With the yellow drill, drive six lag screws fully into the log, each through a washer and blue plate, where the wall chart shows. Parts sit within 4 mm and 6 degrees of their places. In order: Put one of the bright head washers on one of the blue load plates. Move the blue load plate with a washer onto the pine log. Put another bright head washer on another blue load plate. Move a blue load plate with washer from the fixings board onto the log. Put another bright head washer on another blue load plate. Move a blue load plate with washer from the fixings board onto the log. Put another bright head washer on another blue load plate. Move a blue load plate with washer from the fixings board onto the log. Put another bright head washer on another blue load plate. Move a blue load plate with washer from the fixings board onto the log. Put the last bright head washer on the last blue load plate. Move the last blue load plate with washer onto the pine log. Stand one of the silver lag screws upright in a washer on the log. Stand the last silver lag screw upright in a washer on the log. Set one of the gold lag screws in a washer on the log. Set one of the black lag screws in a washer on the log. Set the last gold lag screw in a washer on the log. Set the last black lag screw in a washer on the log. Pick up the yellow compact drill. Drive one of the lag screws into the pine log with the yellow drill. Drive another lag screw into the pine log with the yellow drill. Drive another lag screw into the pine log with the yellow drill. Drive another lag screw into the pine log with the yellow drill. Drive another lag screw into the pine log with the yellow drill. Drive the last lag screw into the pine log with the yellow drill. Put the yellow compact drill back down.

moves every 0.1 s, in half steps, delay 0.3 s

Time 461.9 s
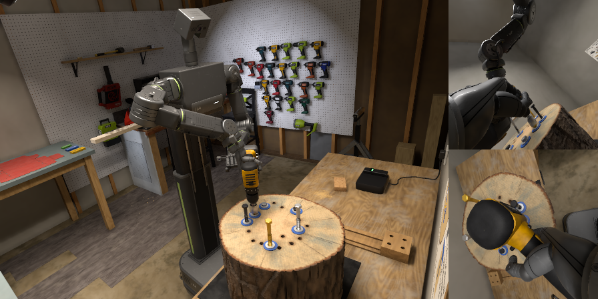C523 R518619473588538472457589485007t528526594i520555585m504536575r492529569l475543567e429548469 L490634504495557418504582557000t529445586i517465554m505466554r492468549l480469546e513623625

Rl507491470e504492500
Rl506492469e504492500
Rl506492470e504492500 Ll501500500
Re504492500
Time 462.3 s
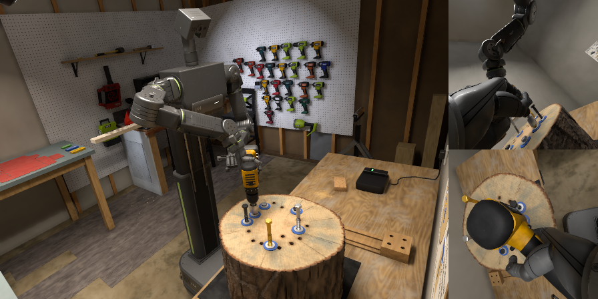C523 R518619473588538472457589485007t528526594i520555585m504536575r492529569l475542567e429548469 L490633504495557418504582557000t529445586i517465554m505466554r492468549l481468546e513623625

Rl506492469e504492500
Re504492500
Rl506492470e504492500
Rl507490470e504492500
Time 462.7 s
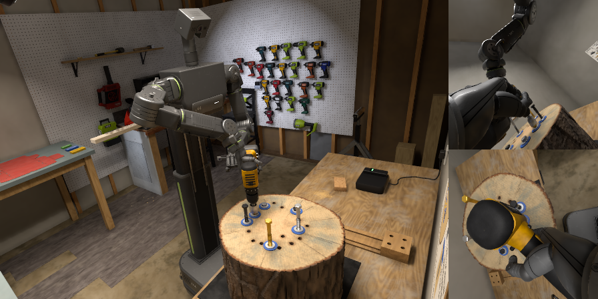C523 R518619473588538471457589485007t528526594i520555585m504536575r492529569l475542567e429548469 L490633504495557418504582557000t529445586i517465554m505466554r492468549l482468546e513623625

Rl506492469e504492500
Rl506492470e504492500 Ll500501499
Re504492500
Rl506492469e504492500
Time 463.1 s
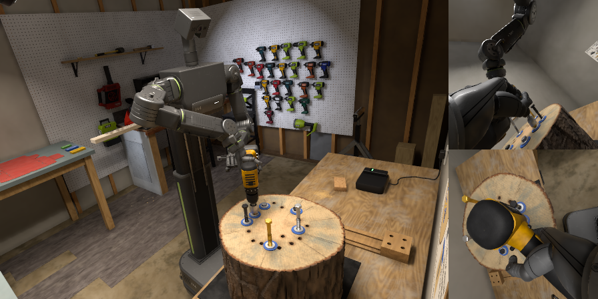C523 R518619473588538471457589485007t528526594i520555585m504536575r492529569l475542567e429548469 L490634504495557418504582557000t529445586i517465554m505466554r492468549l482468546e513623625

Re504492500
Rl506492470e504492500
Rl507490470e504492500
Rl506492469e504492500 Ll500500501
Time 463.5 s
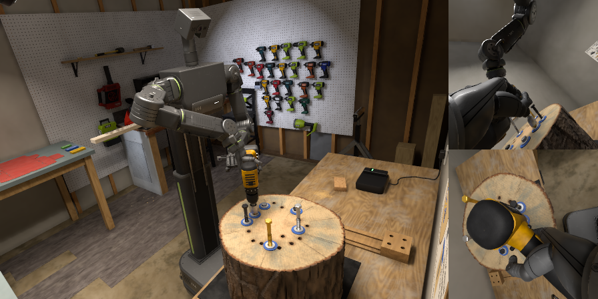C523 R518619473588538471457589485007t528526594i520555585m504536575r492529569l475542567e429548469 L490633504495557418504582557000t529445586i517465554m505466554r492468549l482469545e513623625

R494494508l506492470e506492502 L498498504l500499501
Rr500507468e504492500
Re504494500
R494494508e504494500 L500498504l499500500
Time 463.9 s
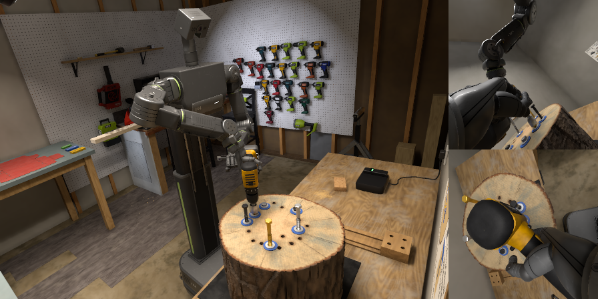C523 R518619473588538471457589485007t528526594i520555585m504536575r492529569l475542567e429548469 L490634504495557418504582557000t529445586i517465554m505466554r492468549l482469545e513623625

Re504496500 L504500504
Re502496500
R494494506e502496502
Re502496500
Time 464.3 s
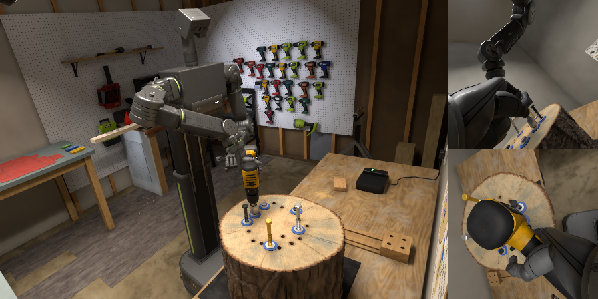C523 R518620473588539474457589484007t528526594i520555585m504536575r492529569l475542567e429548469 L489634504496557418505582557000t529445586i517465554m505466554r492468549l482468546e513623625

Rr499506468e502494502
Re504494500 L498498504l501500500
R492490504l507490471e500498500 L510498505
R496492506t499543480l506492470e500498500 L512498505
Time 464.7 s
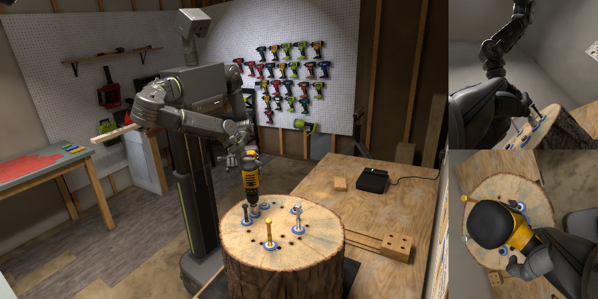C523 R518620473589538474457589484007t527526594i520555586m504536575r492529570l474543567e429548469 L488634504494557418505582557000t529445586i517465554m505466554r492468549l482468545e513623625

Rt498543479e502496500
Re502494500
Rt498542479e500496500 Ll499500501
Rt499543479l507490470e498496500
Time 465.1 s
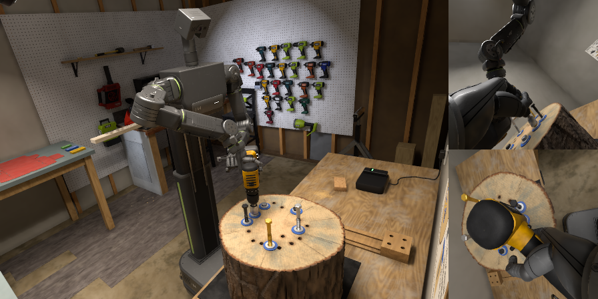C523 R518621473588539473456588484007t528525595i520555585m504536575r492529569l475543567e430548469 L489634504496557418504582557000t529445586i517465554m505466554r492468549l482468545e512623625

Rl506492469e500496500
Rl506492470e502494500
Rt497544478e502494500
Rr499506468e502494500
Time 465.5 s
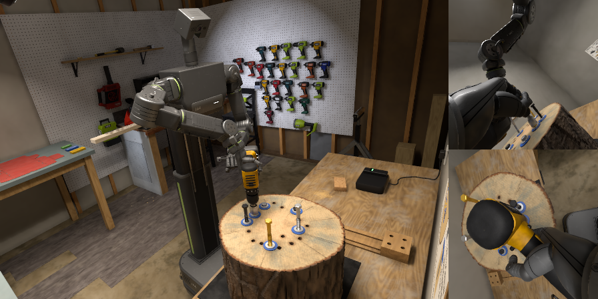C523 R518620473588538472457589485006t528526594i520555585m504536575r492529569l475542567e429548469 L490634504495557418504582557000t529445586i517465554m505466554r492468549l482468546e512623626

Rt497542480e504494500
Re504494500
Re504494500
Rl506492469e504494500
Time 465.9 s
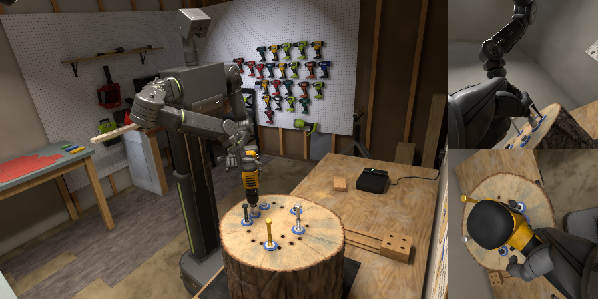C523 R518620473588538472457589486006t528526594i520555585m504536575r492529569l475542567e429548469 L490634504495557418504582557000t529445586i517465554m505466554r492468549l481468546e512623626

Re504494500
Rt498542481m500501466l506492470e504494500
Rl507491470e504494500 Ll500501500
Rl506492469e504494500
